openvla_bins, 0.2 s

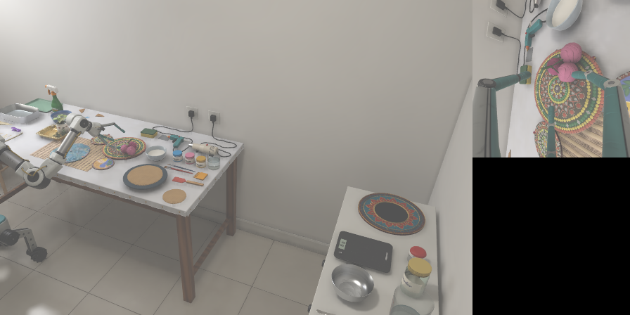R -707 -108 2290, 57 31 76, -57 82 9, 100, tips 0 -56 200, 48 28 199, -49 28 199. Base. Camera 1160, 1 -85 -52

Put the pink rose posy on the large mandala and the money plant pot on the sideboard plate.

128 127 128 126 127 128 147 128 127 128 129 129 128 127 128 128 128 128 128
